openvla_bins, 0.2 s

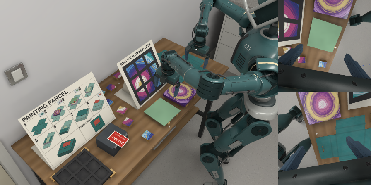R 327 -176 1487, 1 70 71, -79 -43 44, 110. L 138 -17 1323, -1 69 72, 78 46 -43, 110. Base. Camera 1129, 0 -70 -71

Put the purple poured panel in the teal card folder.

128 128 128 128 128 128 255 128 128 128 128 128 128 255 127 115 128
